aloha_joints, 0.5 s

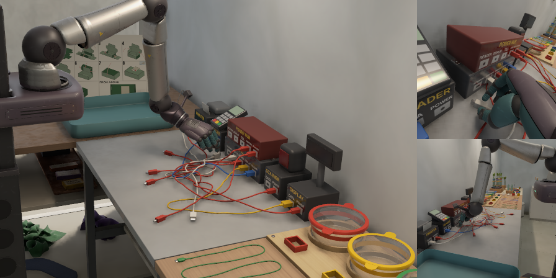R joints -12 75 11 92 66 -59 9, 611 53 34, 47 -3 -88, 40 -88 24, 4, tips 15 32 124, 16 60 125, 6 43 74, -10 40 65, -21 39 59. Torso joints 811. Base. Camera -230 -1652 799, 41 84 -36, 91 -42 4
[-0.204, 1.307, 0.198, 1.601, 1.156, -1.034, 0.155, 0.04, 0.015, 0.032, 0.124, 0.016, 0.060, 0.125, 0.006, 0.043, 0.074, -0.010, 0.040, 0.065, -0.021, 0.039, 0.059, 0.811, 0.000, 0.000, 0.000]

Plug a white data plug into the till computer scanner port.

[-0.286, 1.392, 0.170, 1.549, 1.169, -1.166, 0.175, 0.07, 0.015, 0.031, 0.124, 0.016, 0.062, 0.126, 0.006, 0.044, 0.074, -0.010, 0.040, 0.066, -0.022, 0.039, 0.060, 0.811, 0.000, 0.000, 0.000]
